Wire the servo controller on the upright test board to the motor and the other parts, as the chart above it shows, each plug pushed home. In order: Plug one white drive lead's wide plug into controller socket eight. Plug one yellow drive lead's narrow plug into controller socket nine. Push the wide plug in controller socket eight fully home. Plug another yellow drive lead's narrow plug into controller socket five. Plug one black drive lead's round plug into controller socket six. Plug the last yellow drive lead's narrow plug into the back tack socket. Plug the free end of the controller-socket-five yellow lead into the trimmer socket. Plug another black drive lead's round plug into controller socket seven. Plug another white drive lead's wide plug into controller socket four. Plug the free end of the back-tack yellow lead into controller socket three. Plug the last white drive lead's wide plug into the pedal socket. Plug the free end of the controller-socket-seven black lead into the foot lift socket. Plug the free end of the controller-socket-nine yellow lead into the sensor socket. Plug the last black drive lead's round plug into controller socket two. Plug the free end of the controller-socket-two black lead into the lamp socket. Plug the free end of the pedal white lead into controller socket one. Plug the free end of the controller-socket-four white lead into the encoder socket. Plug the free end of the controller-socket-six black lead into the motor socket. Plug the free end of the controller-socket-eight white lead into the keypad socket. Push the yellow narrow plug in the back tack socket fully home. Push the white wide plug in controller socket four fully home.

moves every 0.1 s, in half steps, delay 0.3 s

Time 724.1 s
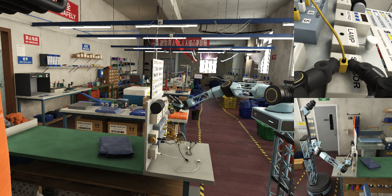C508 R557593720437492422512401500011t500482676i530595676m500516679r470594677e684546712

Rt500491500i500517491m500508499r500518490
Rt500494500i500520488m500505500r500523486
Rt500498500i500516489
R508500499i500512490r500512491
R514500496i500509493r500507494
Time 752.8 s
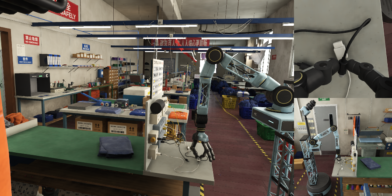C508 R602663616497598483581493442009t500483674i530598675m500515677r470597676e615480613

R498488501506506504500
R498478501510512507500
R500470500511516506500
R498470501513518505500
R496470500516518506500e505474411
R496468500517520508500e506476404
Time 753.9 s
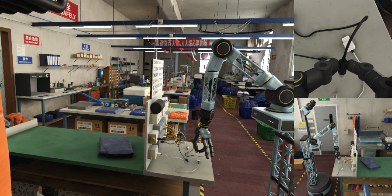C508 R600649618486599507561514422009t500483674i530598675m500515677r470597676e621467590

R457416526502546499500e556436554
R451418528496544500500e555442576
R447422528492542501500e550454579
R441428530492540501500
R431448532488532503500
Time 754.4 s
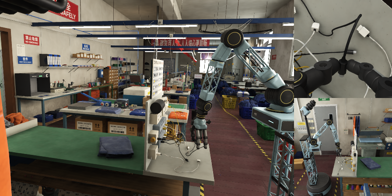C508 R590628623489598518525520405009t500483674i530598675m500515677r470597676e635452593

R419470535485522506500
R411488541484512509500
R407498541483508512500
R408502538485506511500
R410502535487506510500
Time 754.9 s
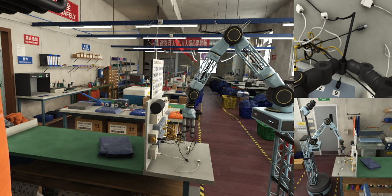C508 R571616631489599510499510401009t500483674i530598675m500515677r470597676e639450613

R422506527491504508500
R439514520
R455524513
R471530508499500503500
R483526505
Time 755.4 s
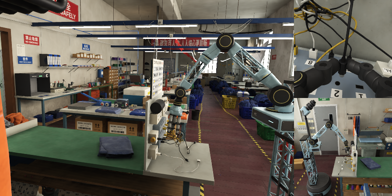C508 R551617639483599502494501400009t500483674i530598675m500515677r470597676e636458628

R493516503
R496506500
hold
hold
hold
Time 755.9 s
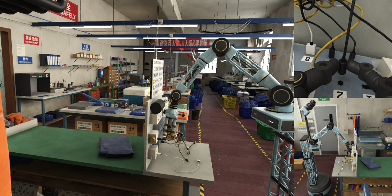C508 R544623640483598501494500400009t500483674i530598675m500515677r470597676e630466631

hold
hold
hold
hold
hold
hold
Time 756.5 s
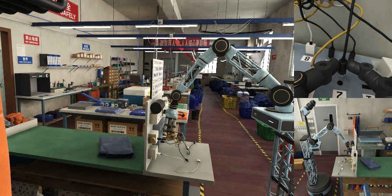C508 R544623640482598501494500400009t500483674i530598675m500515677r470597676e630466631

hold
hold
hold
hold
hold
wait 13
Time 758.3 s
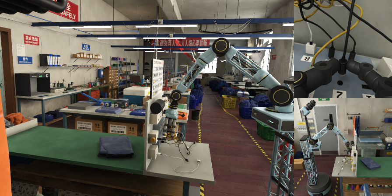C508 R544623640482598501494500400009t500483674i530598675m500515677r470597676e630466631

hold
hold
hold
hold
hold
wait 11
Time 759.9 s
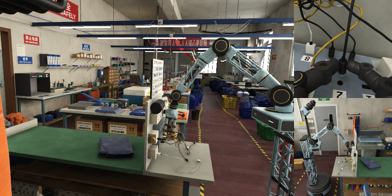C508 R544623640482598501494500400009t500483674i530598675m500515677r470597676e630466631

hold
hold
hold
hold
hold
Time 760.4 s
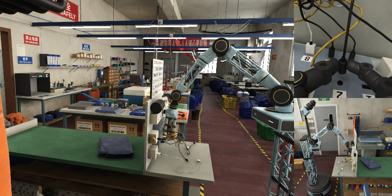C508 R544623640482598501494500400009t500483674i530598675m500515677r470597676e630466631

hold
hold
hold
hold
hold
